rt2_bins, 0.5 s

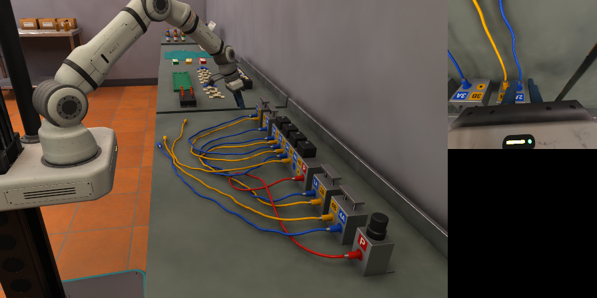R 674 351 937, 34 3 -94, -11 99 -1, 24. Base. Camera 303 -938 1377, 20 88 -44, 98 -22 1

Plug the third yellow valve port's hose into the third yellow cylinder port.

0 70 140 129 129 130 200 199 128 128 128
